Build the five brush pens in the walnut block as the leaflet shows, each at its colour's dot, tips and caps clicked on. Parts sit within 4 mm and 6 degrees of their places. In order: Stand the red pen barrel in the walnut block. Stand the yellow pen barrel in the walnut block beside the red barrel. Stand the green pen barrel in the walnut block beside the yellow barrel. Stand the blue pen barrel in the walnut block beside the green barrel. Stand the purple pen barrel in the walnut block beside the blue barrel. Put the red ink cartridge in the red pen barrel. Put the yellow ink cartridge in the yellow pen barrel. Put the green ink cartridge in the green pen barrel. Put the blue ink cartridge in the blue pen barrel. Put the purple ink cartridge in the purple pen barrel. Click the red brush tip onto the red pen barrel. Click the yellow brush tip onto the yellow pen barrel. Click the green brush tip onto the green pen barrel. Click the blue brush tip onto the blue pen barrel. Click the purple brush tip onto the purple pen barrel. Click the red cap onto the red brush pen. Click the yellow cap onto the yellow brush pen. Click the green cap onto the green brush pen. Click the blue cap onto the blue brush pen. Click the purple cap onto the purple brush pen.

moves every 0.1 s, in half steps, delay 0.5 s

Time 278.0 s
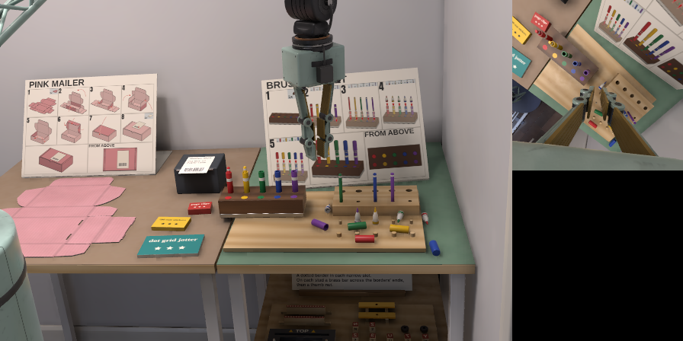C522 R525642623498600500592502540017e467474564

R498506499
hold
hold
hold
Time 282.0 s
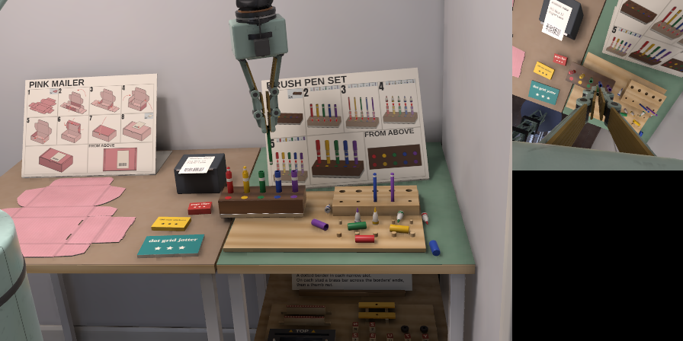C522 R490625632502600500599498514006e441454567

hold
hold
hold
hold
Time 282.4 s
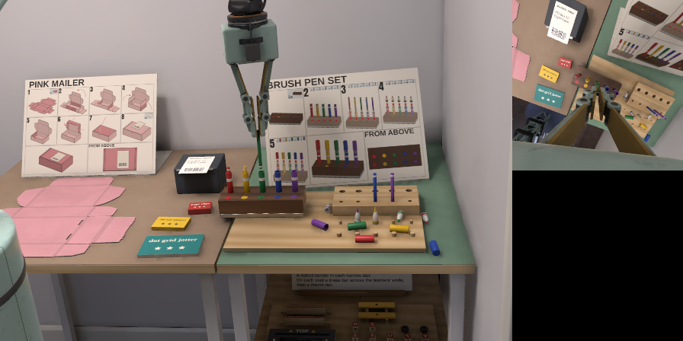C522 R486628633500600499599500513006e440455569

R500500500500502500500
hold
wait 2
R500502500
R501506498
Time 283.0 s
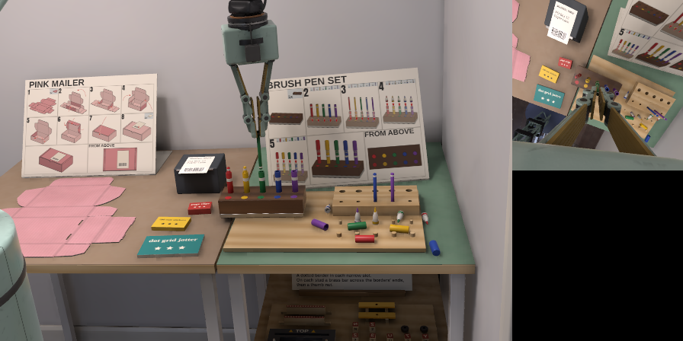C522 R486628633500600500599500513006e440456569

R501510498
R500512500
R500512500
R500512500
hold
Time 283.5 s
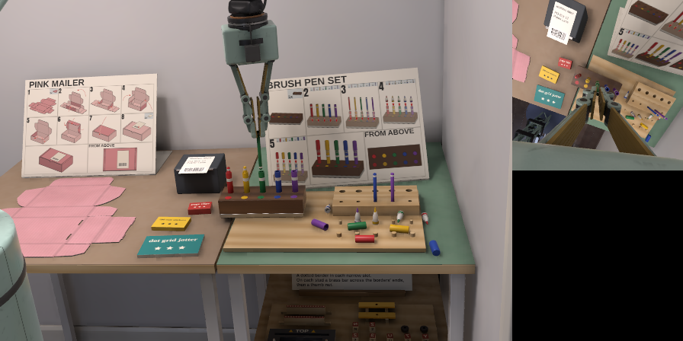C522 R486629633500600500599500512006e441456569

hold
R500500500
hold
hold
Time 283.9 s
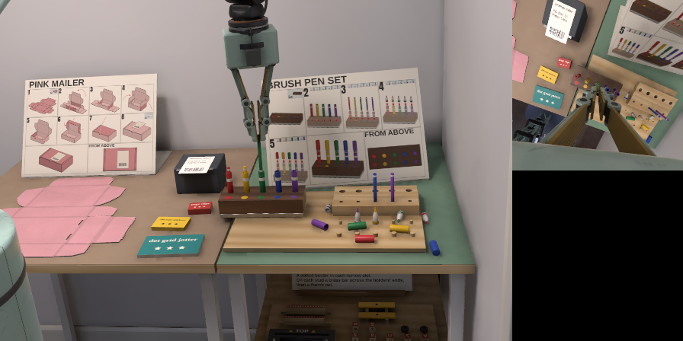C522 R486631633500600499599500512006e441457570

R500514500
R500532500
R500560500
R500578500
R500574500
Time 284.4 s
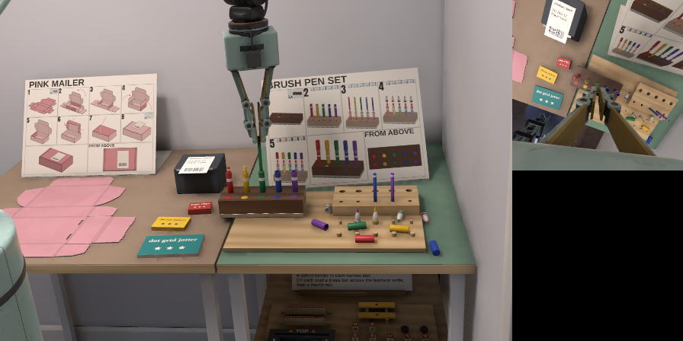C522 R486632633500600500599500512006e441458570

R500558500
R500532500
R500516500
R500504500
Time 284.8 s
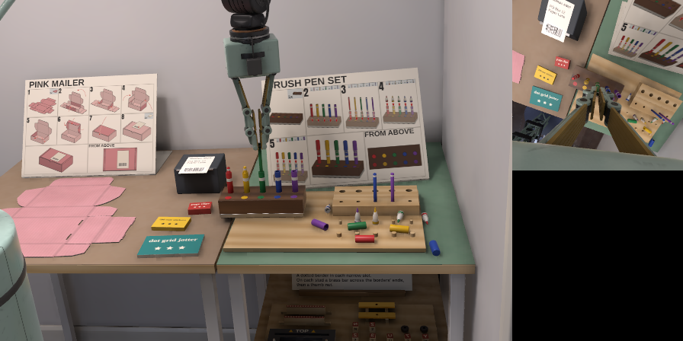C522 R486638632499600499599501512006e443462573

hold
hold
R500500500500500500510
R498500499500500500507
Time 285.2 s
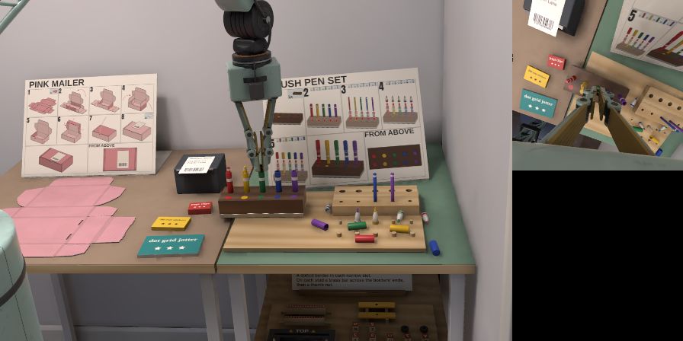C522 R486650633500600499599500512006e447470577

hold
R500500500
hold
hold
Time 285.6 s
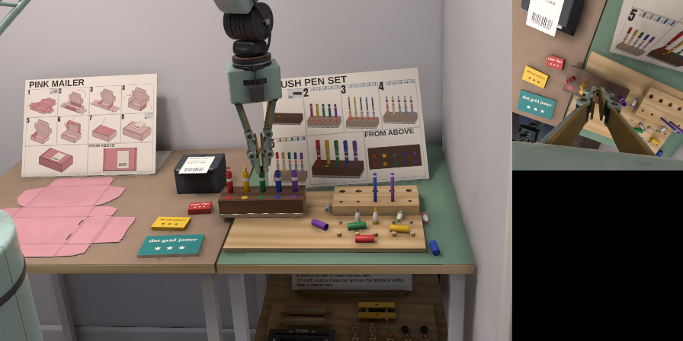C522 R486651633500600500599500512006e447470577

hold
hold
R500488500
R503474500500500500504
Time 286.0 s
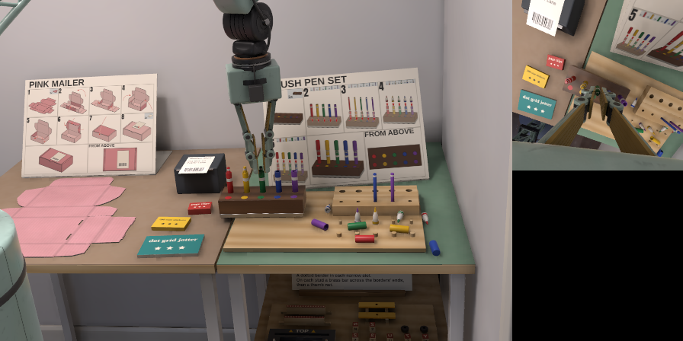C522 R486651632500600500599500512013e447470577

R513452497500504500500
R526440493500508500500
R554444488500514500500
R582460482500518500500
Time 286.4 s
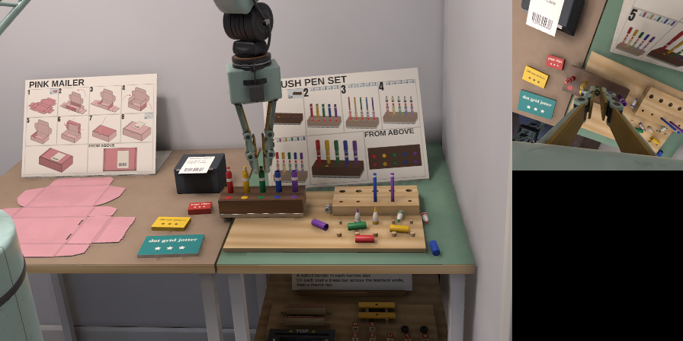C522 R486651633500600500599500512013e447470577

R606484479499520502500
R618496473499520502500
R621502473500520500500
R622502471500520497500
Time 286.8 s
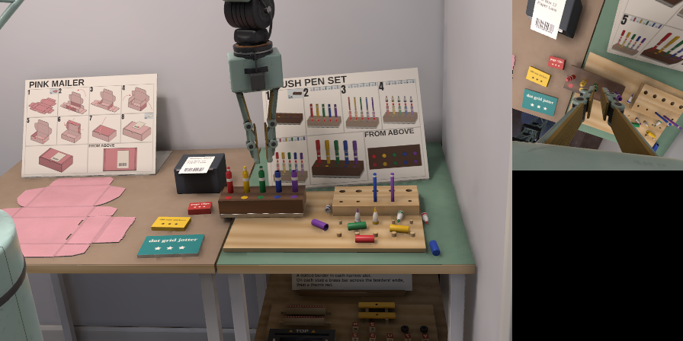C522 R490641632500600500600500508017e447463572

R621502470500520497500
R621502473501520496500
R617508472501520496500
R609518476501520496500
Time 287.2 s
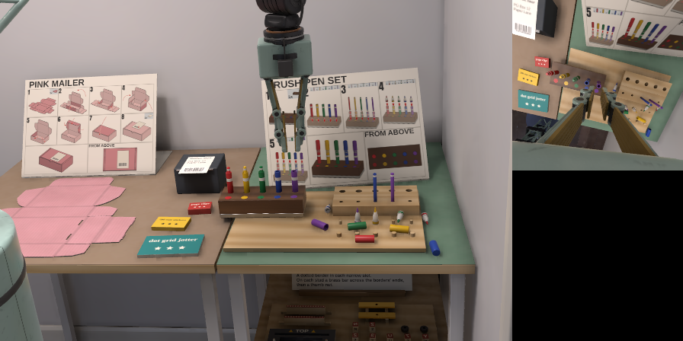C522 R511637627499600499600501494017e459468566

R586536481501518496500
R558550486501514496500
R529546493501508496500
R513534497501504496500
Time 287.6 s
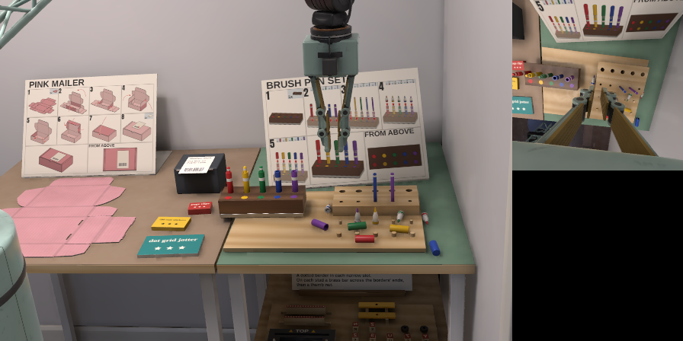C522 R536637621498600500598501480017e473477560

R502518501
R499510502
hold
hold
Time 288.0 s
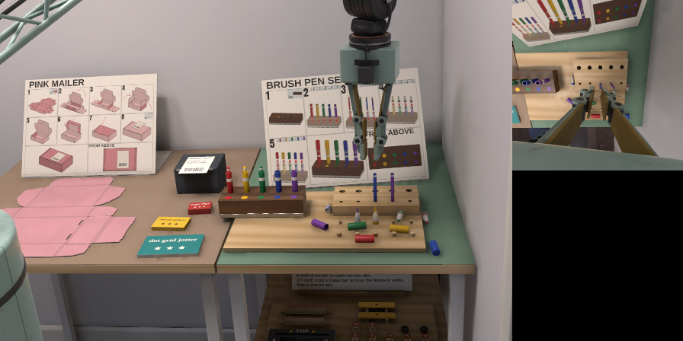C522 R552644617498600500595502468017e482488559

hold
hold
hold
hold
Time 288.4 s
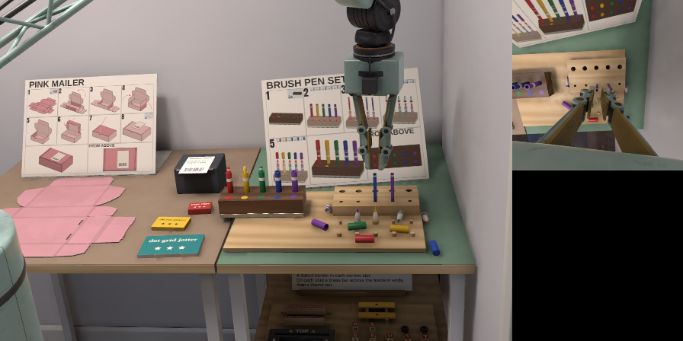C522 R553648617499600500595501467017e482489559

hold
R499506502
R497512503
R497522503
R499526502498498499500
R499524502
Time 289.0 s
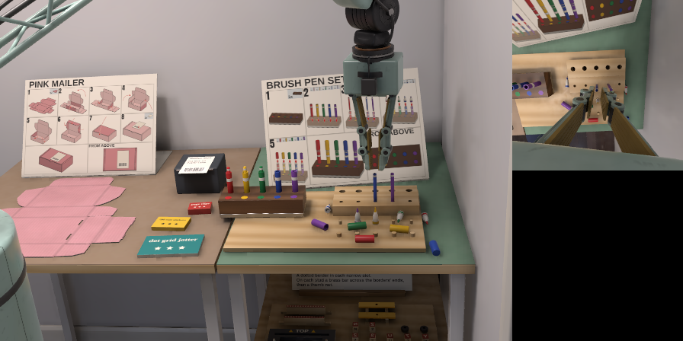C522 R553648617500600500595500468017e482489559

R499518502
R500510500
R501508498
hold
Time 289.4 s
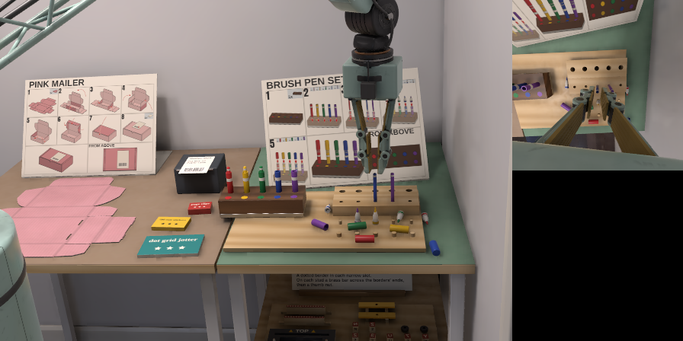C522 R552652618500600500595500468017e482491560

R500502500500500500483
R500500500
hold
hold
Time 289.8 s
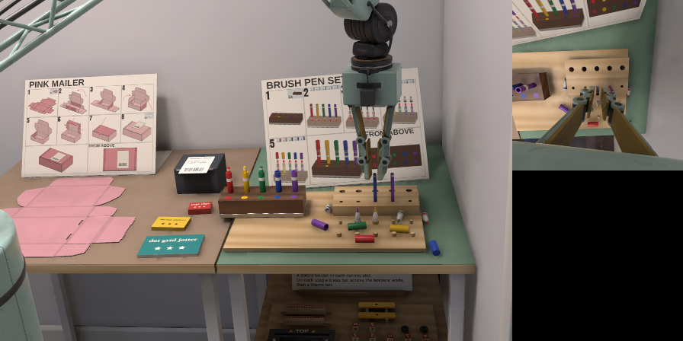C522 R552654618500600499595500468017e483493561

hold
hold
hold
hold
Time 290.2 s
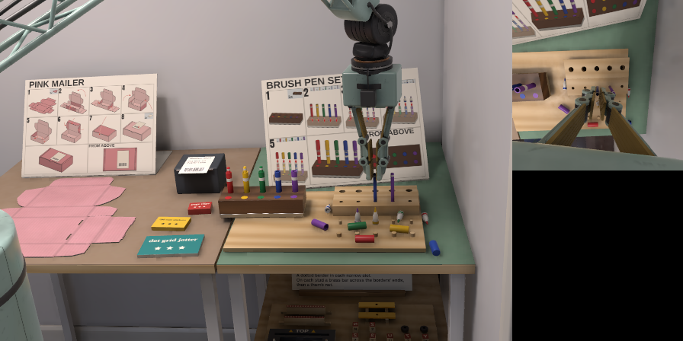C522 R552655618500600499595500468007e483493561

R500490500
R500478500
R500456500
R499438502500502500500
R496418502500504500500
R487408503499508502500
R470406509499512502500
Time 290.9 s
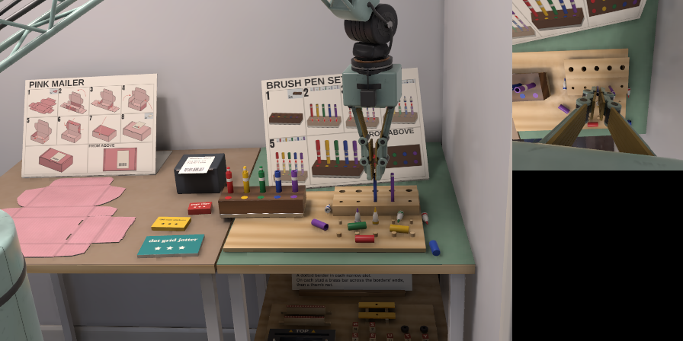C522 R552654618500600499595499468006e482492561

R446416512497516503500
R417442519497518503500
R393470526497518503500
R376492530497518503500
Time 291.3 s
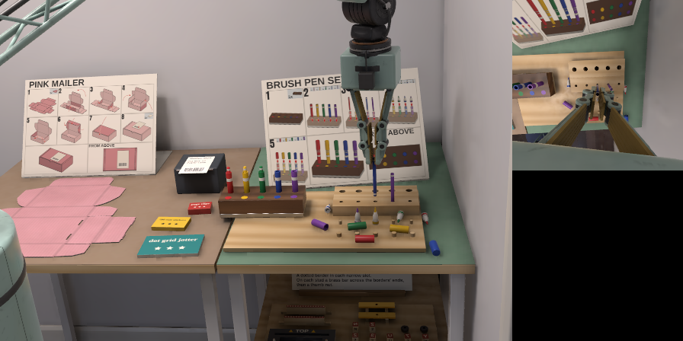C522 R552640618501600500594499467007e478481558

R371498531497518503500
R371500531499518504500
R372502529499518504500
R387506526499516504500
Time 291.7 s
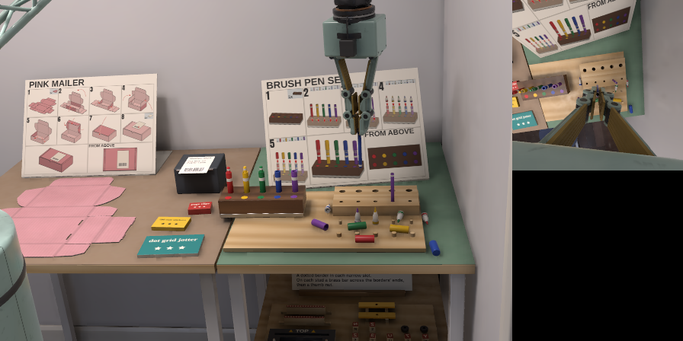C522 R539625621501600500590499456006e466468558

R409510518499512504500
R444514511499508504500
R472514505
R492512504
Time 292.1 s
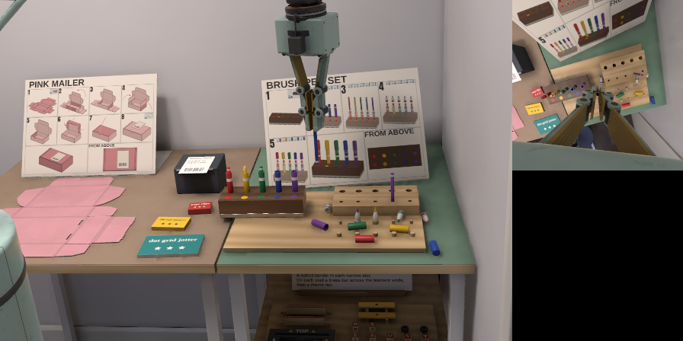C522 R512625627501600500583499444006e452459563

hold
R502504501
R501502498502500501500
hold
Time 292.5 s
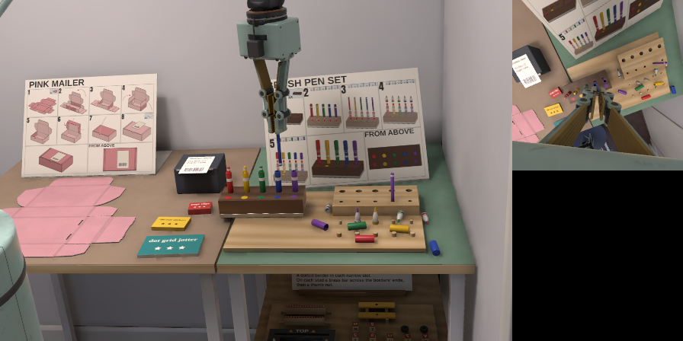C522 R496627630501600499578498438006e445457567

hold
hold
hold
hold
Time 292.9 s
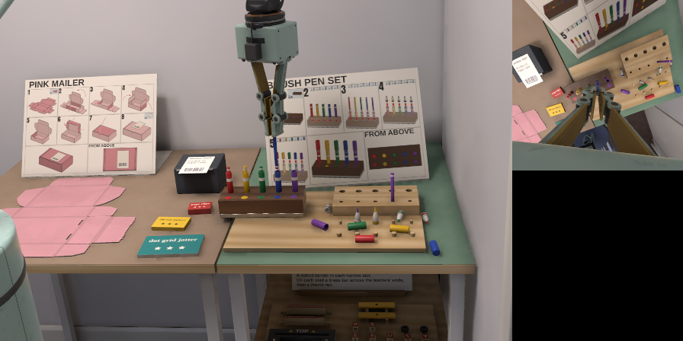C522 R496628631500600499578500438006e446458567

R500502503
R502504504
R502508504
R502510501
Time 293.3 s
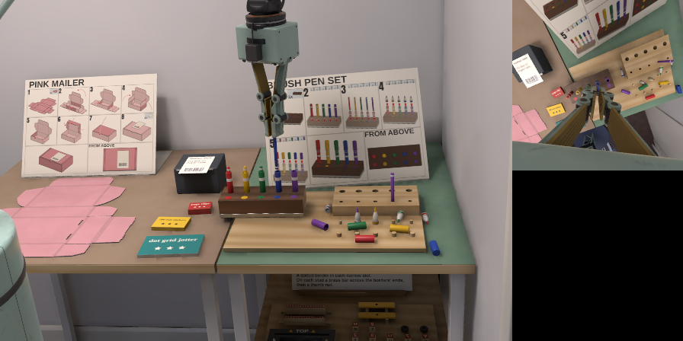C522 R496628631499600499578500438006e446458567

R500512500
R498512499
R500510500
R500506500
hold
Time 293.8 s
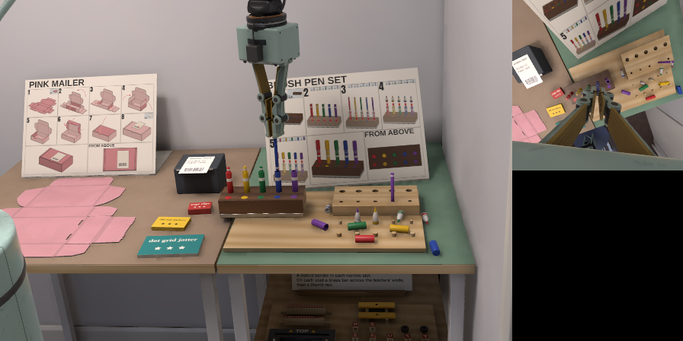C522 R496629631499600499578500438006e447459568

hold
R500518500
R500538500
R500566500
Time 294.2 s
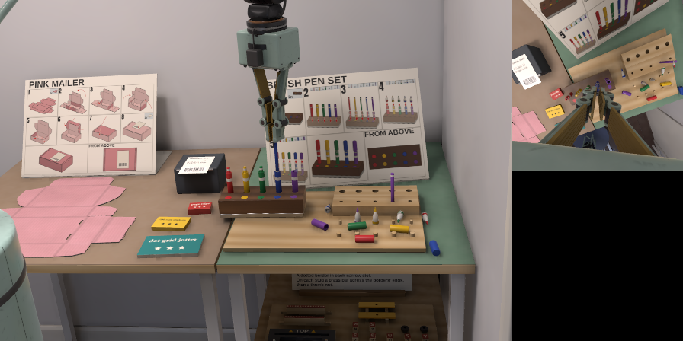C522 R496631631499600499579500438006e447460569

R501578498
R500572500
R500554500
R500528500
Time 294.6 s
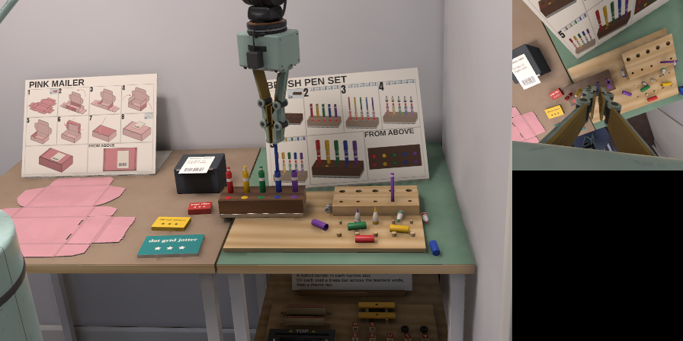C522 R496634631499600499578500438006e448461569

R500514500
R500504500
hold
hold
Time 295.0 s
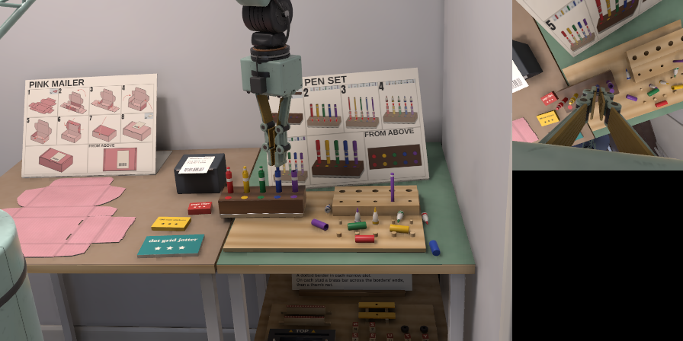C522 R496649631499600499578500438006e452472575

hold
R500500500500500500510
R500500500500500500507
hold
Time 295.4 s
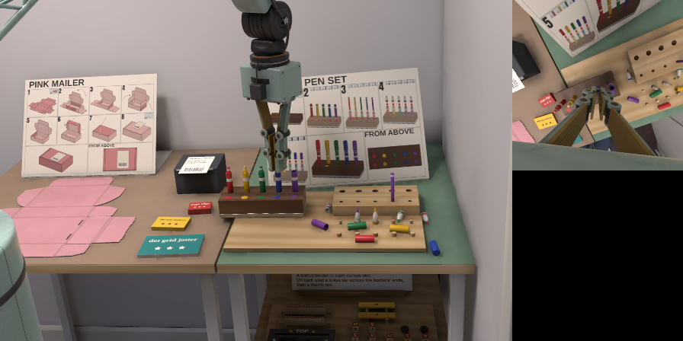C522 R496651631499600499578500438006e453472575

hold
hold
hold
R500486500
R504470498500502500504
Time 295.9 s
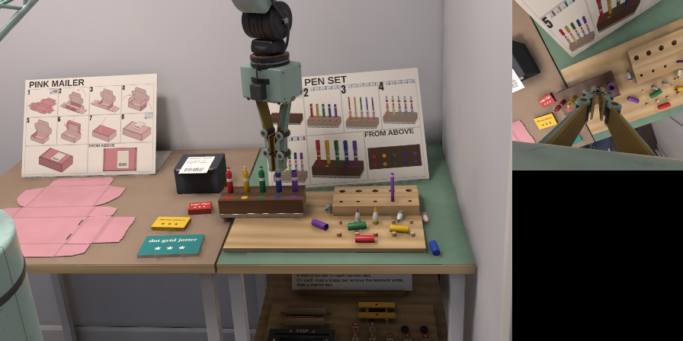C522 R496651631499600499578500438012e453472575

R519448495500508500500
R540440492500514500500
R574446486500520500500
R603466476500524500500
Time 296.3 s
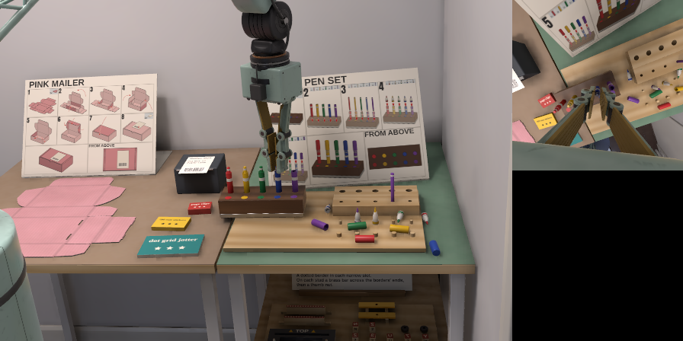C522 R496650631499600499578500438013e452472575

R628488471500526500500
R638500469500528500500
R640500468498528499500
R642504467500528497500
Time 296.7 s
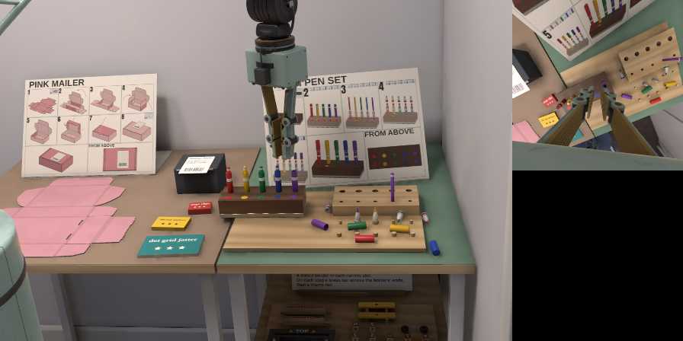C522 R502640630500600500574500433017e452467571

R638506469501526496500
R631514471501526496500
R606534476501524496500
R578550481501520496500
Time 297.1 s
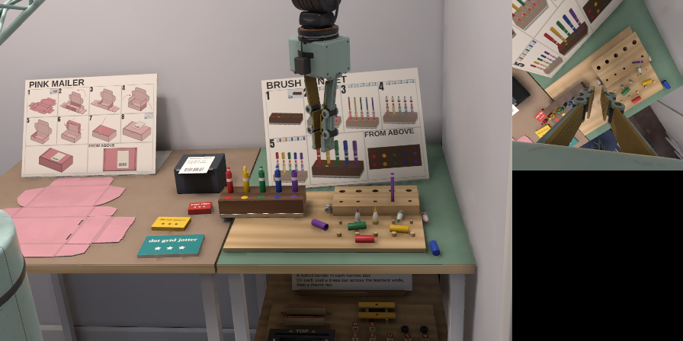C522 R531637623498600499558500419017e468474563

R543550489499512494500
R519538495501506493500
R503522500
R499512502
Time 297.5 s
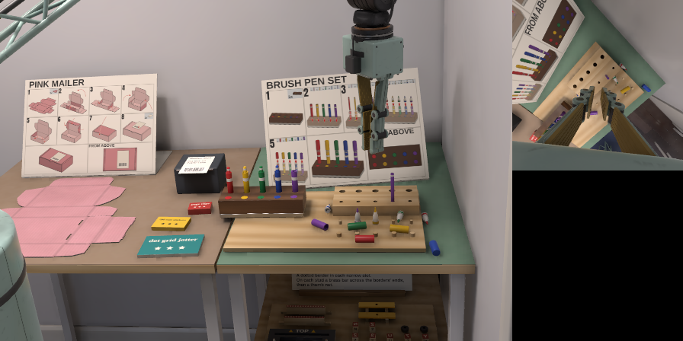C522 R557639618498600499542500409017e482488558

R499504502
hold
R500500500500500500500
hold
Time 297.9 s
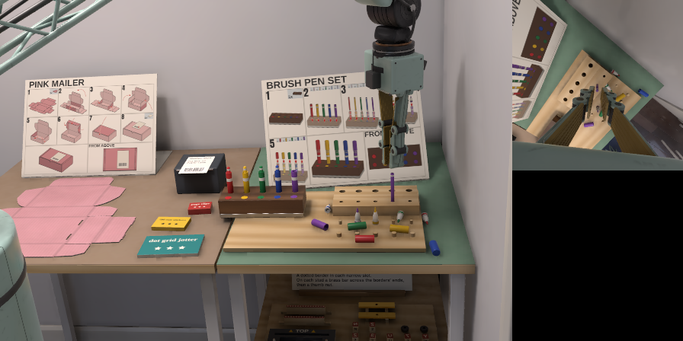C522 R562647616499600500537500407017e486495558

R500502500
hold
hold
hold
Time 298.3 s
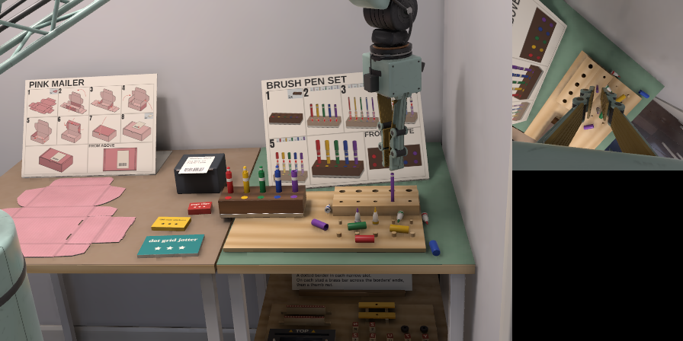C522 R562648616501600500537500407017e486494558

R498504499
R498512499
R498520499
R500524500
R500522500
R499518502
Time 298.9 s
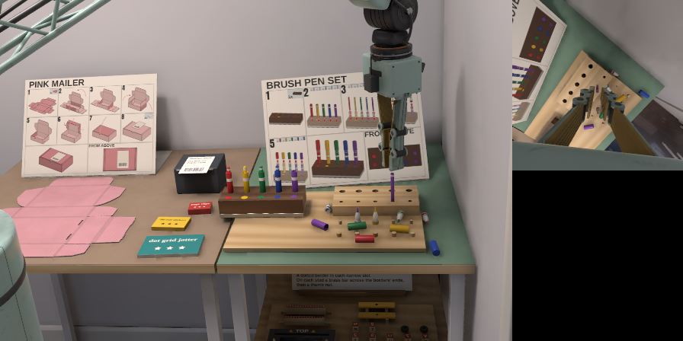C522 R562648616500600500537500407017e486495558

R499512502
R500508500
hold
R500502500500500500482
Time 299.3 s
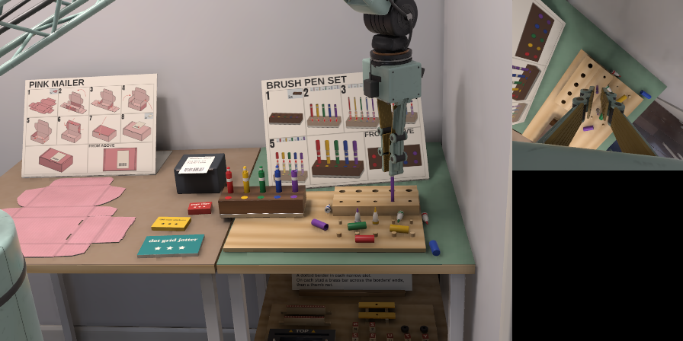C522 R562652616500600500537500407017e487497559

hold
hold
hold
hold
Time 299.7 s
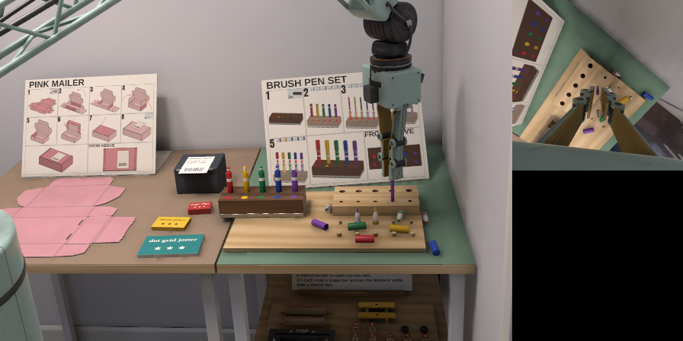C522 R562654616500600500537500407017e487498559

hold
hold
hold
R500490500
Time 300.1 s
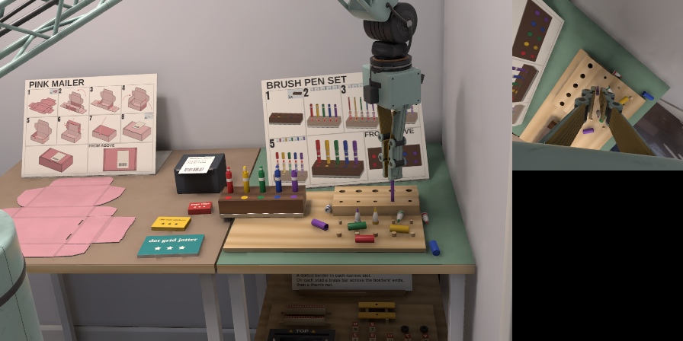C522 R562654616500600500537500407007e487499559

R500476500
R498454499
R494440501
R474434507499496502500
R447440513499490502500
R414450522499482502500
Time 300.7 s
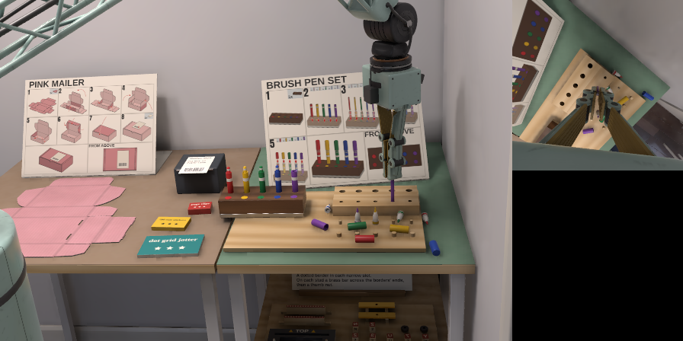C522 R562653616500600500537500407006e487497559

R389456527499476502500
R374462530497474503500
R371464531497474503500
R371462531496474505500
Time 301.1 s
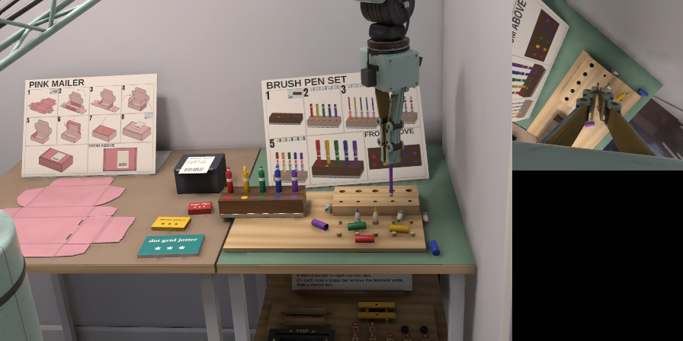C522 R559642617501600501538500408006e482486557

R372464529496474505500
R387474526498478506500
R410486521498482506500
R444500514498488506500
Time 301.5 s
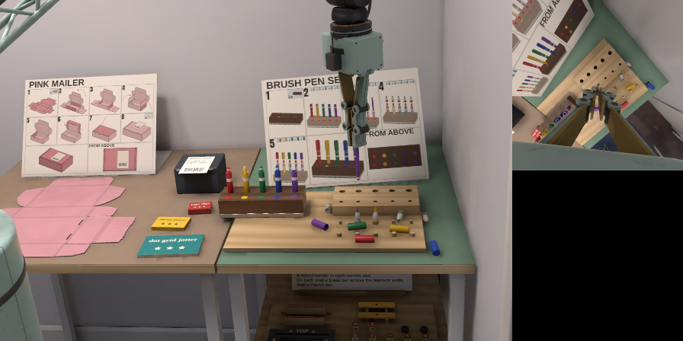C522 R536633622502600501553500415006e466470561

R474506507499494504500
R492508504
R499506502
R500504500
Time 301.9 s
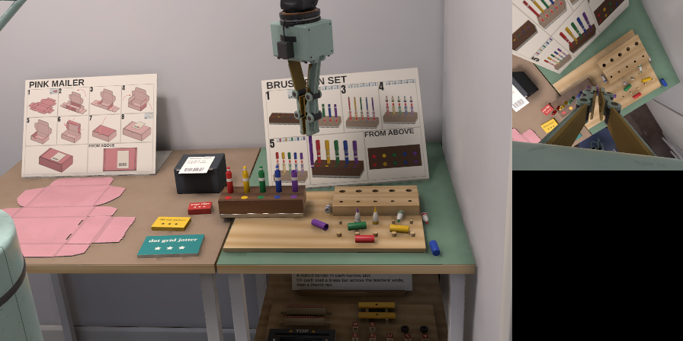C522 R514627628502600500566498425006e455461563

hold
hold
hold
hold
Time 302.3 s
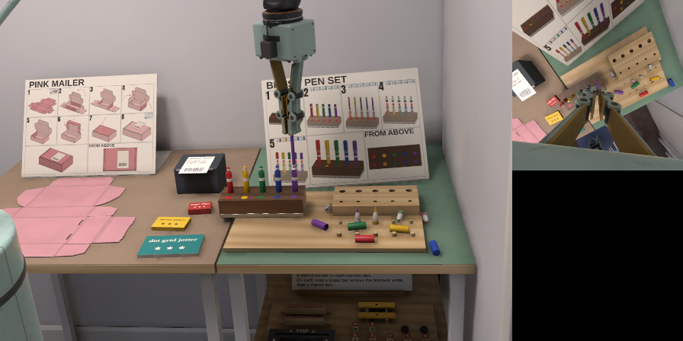C522 R506627629500600499570499428006e451461565

hold
hold
R502502501
R502506501
R502510501
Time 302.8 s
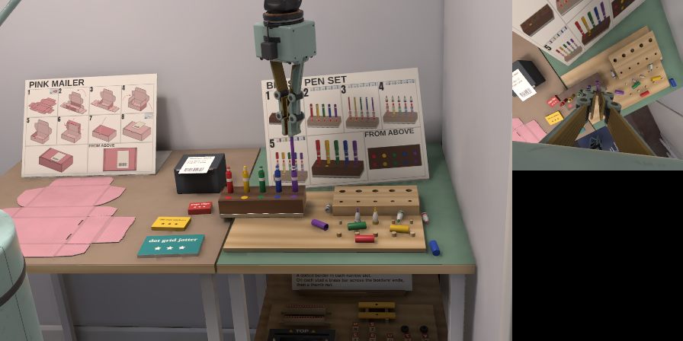C522 R506628629500600499570500428006e451461565

R500512500
R500512500
R500512500
R500510500
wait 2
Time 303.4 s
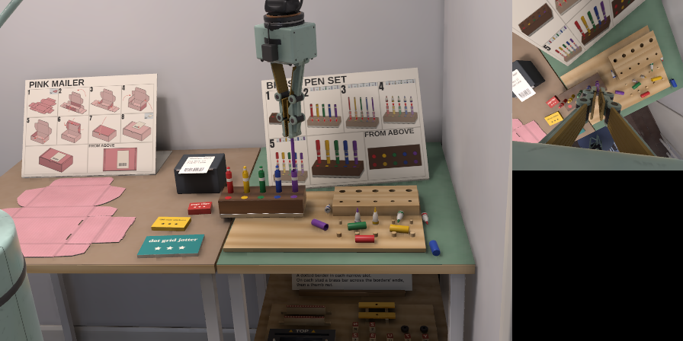C522 R506629630500600499570500428006e452461566

hold
R500518500
R500540500
R500568500
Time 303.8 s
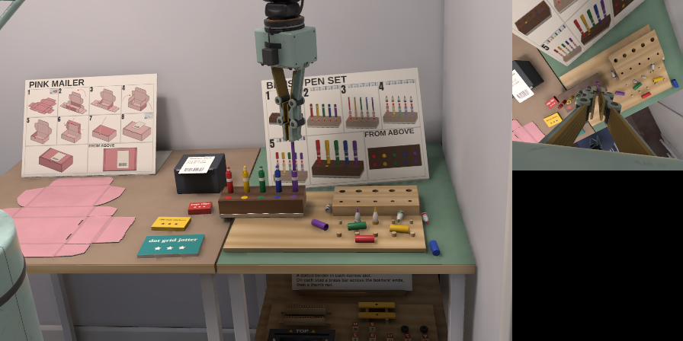C522 R506631630500600499570500428006e452463567

R500578500
R500570500
R500552500
R500528500
R500514500
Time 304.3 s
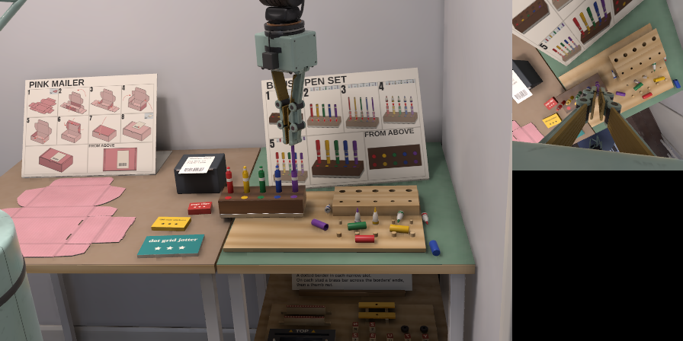C522 R506637630500600499570500428006e455467569

hold
hold
hold
R500500500500498500510
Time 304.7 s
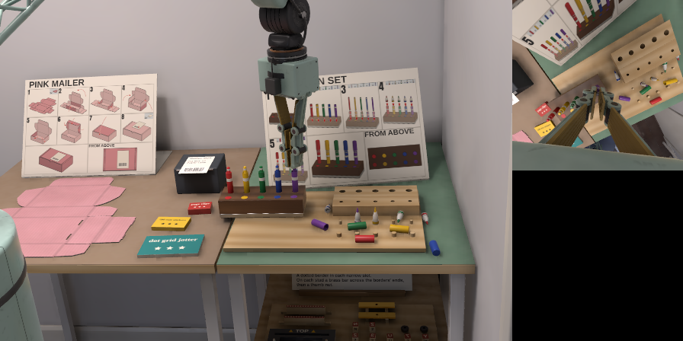C522 R506649630499600499570500428006e457474572

R500500500500498500507
hold
hold
hold
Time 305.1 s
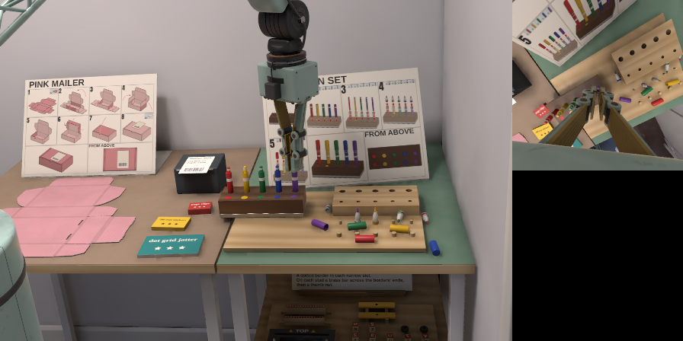C522 R506651630500600499570500428006e458475573

hold
hold
hold
R500488500500502500500
